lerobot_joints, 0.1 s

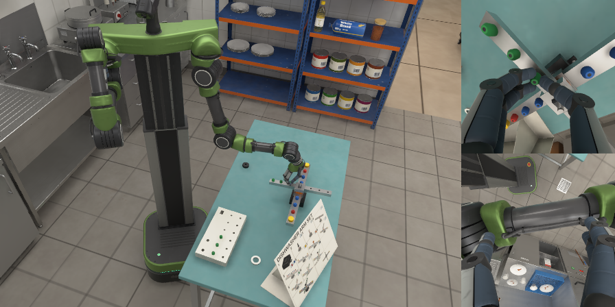R joints -4 81 128 -3 111 2, 253 -203 1658, 0 0 -100, 100 0 0, 126, tips 0 -75 146, 12 74 147, -12 74 147. L joints 65 8 87 -18 -70 -141, 265 650 983, 5 -15 -99, -18 97 -16, 3, tips 0 9 144, 12 -11 145, -12 -9 145. Torso joints 844. Base. Camera 1565 55 2451, -72 14 -68, 16 99 3
{"right_j1.pos": -4.3, "right_j2.pos": 81.0, "right_j3.pos": 128.4, "right_j4.pos": -3.0, "right_j5.pos": 110.6, "right_j6.pos": 2.3, "right_grip.pos": 100, "right_thumb_x.pos": 0.0, "right_thumb_y.pos": -74.9, "right_thumb_z.pos": 145.6, "right_index_x.pos": 11.5, "right_index_y.pos": 73.6, "right_index_z.pos": 146.7, "right_middle_x.pos": -11.5, "right_middle_y.pos": 73.6, "right_middle_z.pos": 146.7, "left_j1.pos": 65.0, "left_j2.pos": 8.2, "left_j3.pos": 87.1, "left_j4.pos": -17.6, "left_j5.pos": -69.6, "left_j6.pos": -141.3, "left_grip.pos": 2, "left_thumb_x.pos": 0.0, "left_thumb_y.pos": 9.5, "left_thumb_z.pos": 144.0, "left_index_x.pos": 11.5, "left_index_y.pos": -11.4, "left_index_z.pos": 145.2, "left_middle_x.pos": -11.5, "left_middle_y.pos": -9.4, "left_middle_z.pos": 145.1, "t1.pos": 844.3, "forward.pos": 0.0, "left.pos": 0.0, "turn_left.pos": 0.0}

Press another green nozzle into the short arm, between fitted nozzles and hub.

{"right_j1.pos": -4.7, "right_j2.pos": 81.0, "right_j3.pos": 128.2, "right_j4.pos": -3.2, "right_j5.pos": 110.8, "right_j6.pos": 2.6, "right_grip.pos": 100, "right_thumb_x.pos": 0.0, "right_thumb_y.pos": -74.8, "right_thumb_z.pos": 145.6, "right_index_x.pos": 11.5, "right_index_y.pos": 73.6, "right_index_z.pos": 146.8, "right_middle_x.pos": -11.5, "right_middle_y.pos": 73.6, "right_middle_z.pos": 146.8, "left_j1.pos": 64.9, "left_j2.pos": 8.2, "left_j3.pos": 85.1, "left_j4.pos": -17.9, "left_j5.pos": -67.8, "left_j6.pos": -140.7, "left_grip.pos": 0, "left_thumb_x.pos": 0.0, "left_thumb_y.pos": -5.2, "left_thumb_z.pos": 137.1, "left_index_x.pos": 11.5, "left_index_y.pos": 4.4, "left_index_z.pos": 138.1, "left_middle_x.pos": -11.5, "left_middle_y.pos": 0.7, "left_middle_z.pos": 141.2, "t1.pos": 843.8, "forward.pos": 0.1, "left.pos": 0.0, "turn_left.pos": 0.0}
